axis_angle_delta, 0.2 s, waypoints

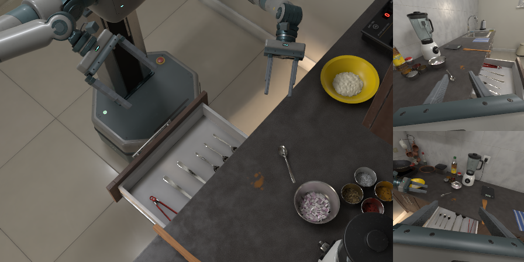R 505 -317 521, 80 20 -56, 24 -97 0, 128. L 736 38 280, 48 -80 -37, -85 -52 2, 64. Camera 1178 -721 1688, -35 30 -89, 74 67 -6

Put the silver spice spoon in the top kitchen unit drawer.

right position: -0.1 0.0 0.0; rotation: 0.02 -0.78 0.63 0.1
left position: 5.2 -4.4 -2.4; rotation: 0.33 0.13 0.93 9.1
